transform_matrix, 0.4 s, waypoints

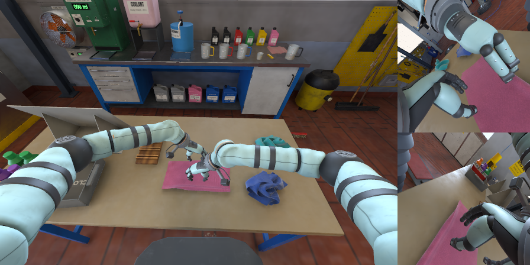R 376 4 927, 0 0 -100, 12 99 0, 39, tips 12 14 104, 18 65 105, 3 65 105. L 468 12 928, -1 1 -100, -3 100 1, 39, tips 12 -14 105, 18 -65 105, 3 -65 105. Base. Head 0 45. Camera 87 0 1504, 69 0 -72, 0 -100 0
right matrix: -0.992 0.123 0.001 0.376 0.123 0.992 -0.001 0.004 -0.001 0.000 -1.000 0.927; gripper: 0.039; thumb: 0.012 0.014 0.104; index: 0.018 0.065 0.105; middle: 0.003 0.065 0.105
left matrix: -0.999 -0.035 -0.009 0.468 -0.035 0.999 0.007 0.012 0.009 0.007 -1.000 0.928; gripper: 0.039; thumb: 0.012 -0.014 0.105; index: 0.018 -0.065 0.105; middle: 0.003 -0.065 0.105
base: 0.000 0.000 0.000
head: 0.002 0.785

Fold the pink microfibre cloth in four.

right matrix: -0.999 0.046 -0.002 0.375 0.046 0.999 0.000 0.010 0.002 0.000 -1.000 0.864; gripper: 0.040; index: 0.018 0.066 0.105
left matrix: -0.999 0.046 0.000 0.472 0.046 0.999 0.000 0.005 0.000 0.000 -1.000 0.867
